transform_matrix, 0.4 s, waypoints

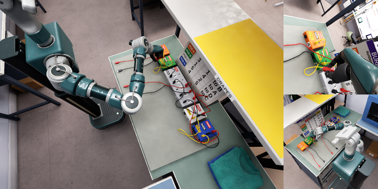R 579 -88 979, 13 -27 -95, 86 50 -2, 1, tips 16 36 125, 16 58 126, 7 45 63, -10 43 56, -22 41 51. Base. Camera 324 -592 1723, 9 37 -92, 93 -35 -5
matrix: -0.485 0.865 0.130 0.579 0.823 0.501 -0.268 -0.088 -0.297 -0.023 -0.955 0.979; gripper: 0.001; thumb: 0.016 0.036 0.125; index: 0.016 0.058 0.126; middle: 0.007 0.045 0.063; ring: -0.010 0.043 0.056; little: -0.022 0.041 0.051
base: 0.000 0.000 0.000

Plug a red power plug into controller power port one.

matrix: -0.197 0.973 0.116 0.673 0.805 0.229 -0.547 -0.142 -0.559 -0.015 -0.829 0.972; gripper: 0.000; thumb: 0.018 0.053 0.119; index: 0.019 0.042 0.120; ring: -0.010 0.042 0.056; little: -0.021 0.041 0.052
